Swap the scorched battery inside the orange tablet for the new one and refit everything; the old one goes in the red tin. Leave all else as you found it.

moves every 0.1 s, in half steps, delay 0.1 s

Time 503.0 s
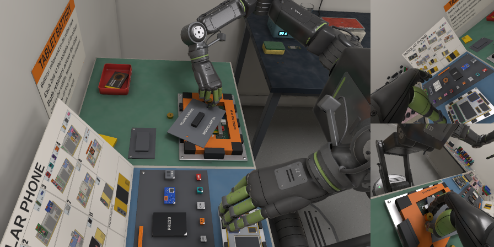C547 R532668435500600500534500406025t515527624i524567626m507567626r490541565l478539558e581605502 L540617308500600500600500504096t515512623i521394624m504394625r487393622l472396602e606606257

R503498500500594500500e565488541
R503498500498584501500l501500501
R502498499500578500500e541476517
R502498499500570500500
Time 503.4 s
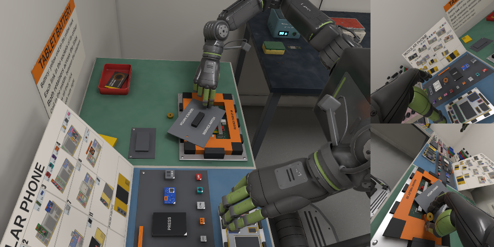C547 R532668436500600500466500406025t515527624i524567626m507567626r490540566l479539559e592601509 L540617308500600500600500504096t515512623i521394624m504394625r487393622l472396602e606606257

R502496499500564500500
R503498500499560498500e512496506
R503498500499562498500e505520509
R501498502500566500500e495524504
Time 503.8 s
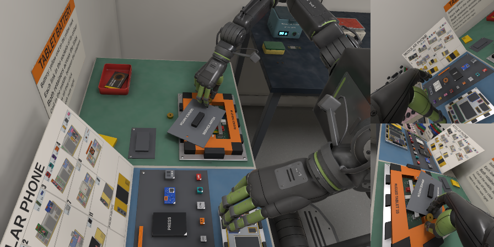C547 R533668435501600500426500433025t515527624i524567626m507567626r490540566l479539560e595600510 L541617308500600500600500504096t515512623i521394624m504394625r487393622l472396602e606606257

R500498503501568502500e483526498
R498498501500576500500e468530492
R498498501500588500500
R500500500502598499500
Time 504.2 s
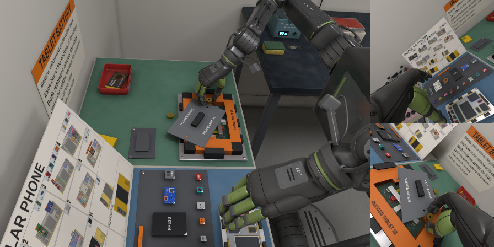C547 R532668436501600499402500482025t515527624i524567626m507567626r490540566l479539560e589605507 L541617308500600500600500504096t515512623i521394624m504394625r487393622l472396602e606606257

R502496499500604500500
R502498499500608500500
R501500502502608499500e421474414
R503500500503608498500
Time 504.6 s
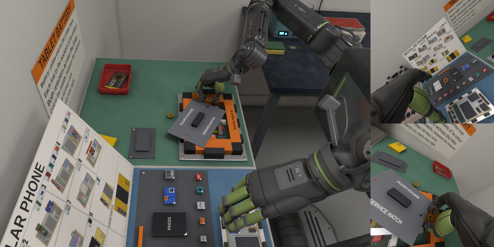C547 R532668435500600498418500557025t515527624i524567626m507567626r490540566l479539560e571600492 L540617308500600500600500504096t515512623i521394624m504394625r487393622l472396602e606606257

R503498500502608496500e445476416
R504498502500608497500e462458418
R504496502502608499500e475454426
R503498500502588499500e484472447
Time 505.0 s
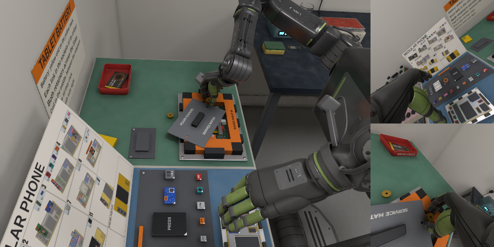C547 R533668436500600499485501599025t515527624i524567626m507567626r490540566l479539560e562593475 L540617308500600500600500504096t515512623i521394624m504394625r487393622l472396602e606606257

R500498500500544500500
R501498502
hold
R502498503500500500500
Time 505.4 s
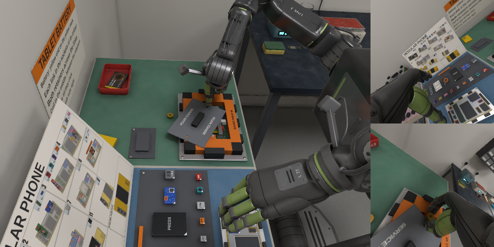C547 R533668435500600500515500599025t515527624i524567626m507567626r490540566l479539560e561592472 L540617308500600500600500504096t515512623i521394624m504394625r487393622l472396602e606606257

Rt500505500i500494500m500494500
R501500502
R502500503500498500500i499494500m500494500
Rt500499500i499494500m500499500
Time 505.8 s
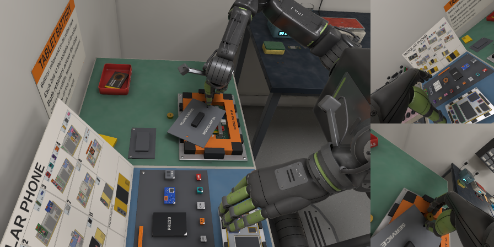C547 R533668435500600500515500599017t515530624i524562626m507562626r490540566l479539560e561592472 L540617308500600500600500504096t515512623i521394624m504394625r487393622l472396602e606606257

Ri500494500
R501500502500498500500t501504499i500498499m500497499
R503500500498490501500t501513496i499496497m499493497r500500498l500500498
R503498500498472501500t501514496r500500497
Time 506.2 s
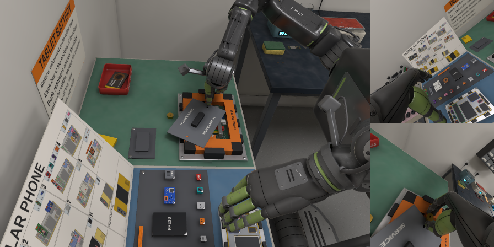C547 R533668436500600500513500599016t515530624i524559626m507561626r490540566l479539560e561592472 L540617308500600500600500504096t515512623i521394624m504394625r487393622l472396602e606606257

R501498502500446500500t501514496i499494498m500493497l501500497
R501498502500414500500t500514496i499493498m500493497r500500497e524486534
R500496503498392501500r500500497l501500498
R500498503498386501500t500515496i498493498m500492497l500500498e548496572
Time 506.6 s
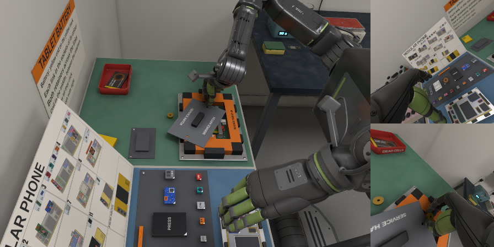C547 R533668436501600499463501593014t516532624i524560625m506561625r490540562l480539557e567590480 L540617308500600500600500504096t515512623i521394624m504394625r487393622l472396602e606606257

R501498502498386501500t501517494i498492497m500491496r500500497l500500498
R501498502498384501500t501520493i498491497l500500498e573536598
R501498502500388503500m499490496r500501497l500500498
R501496502500396503500l500501498
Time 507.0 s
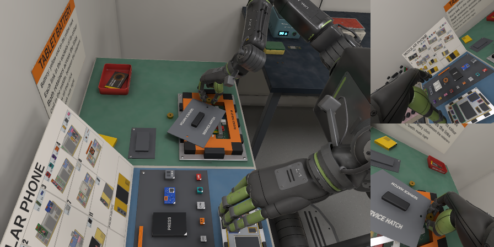C547 R533668435501600499405501531013t516532624i523559625m507560625r491540559l479540554e582596500 L540617308500600500600500504096t515512623i521394624m504394625r487393622l472396602e606606257

R501496502500404503500l500501498
R500498500500416503500t500519494r499501499
R500498500500426500500
R500498500500430500500
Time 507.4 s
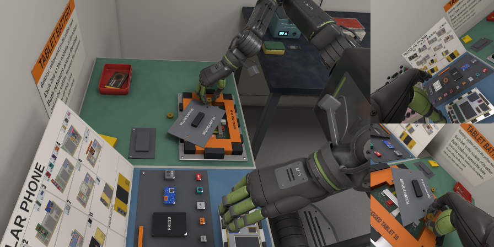C547 R533668435500600500407500464013t515532624i524559625m506560625r490541557l479541552e594602510 L541617308500600500600500504096t515512623i521394624m504394625r487393622l472396602e606606257

R498498501498432501500r500501499l500501499
R498496501498432501500e503528508
R498496501500432500500e490542503
R500498500501428502500e482548499
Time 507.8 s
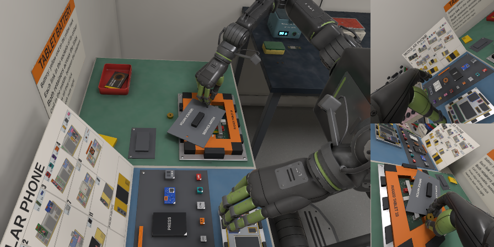C547 R532668435500600500437500422013t515532624i524559625m506560625r490542556l478541551e595608511 L541617308500600500600500504096t515512623i521394624m504394625r487393622l472396602e606606257

R500498500501420502500e466546489
R500498500500412500500e453540478
R503498500500402500500
R503500500500392500500
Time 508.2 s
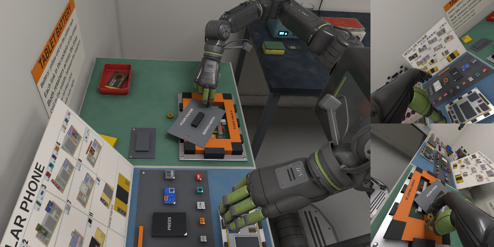C547 R532668436500600500494500400013t515532624i524559625m506560625r490542556l478542551e586616507 L541617308500600500600500504096t515512623i521394624m504394625r487393622l472396602e606606257

R502498499500384500500e419504438
R503498498500382500500
R503498498503382500500e426490424
R504498499503384500500
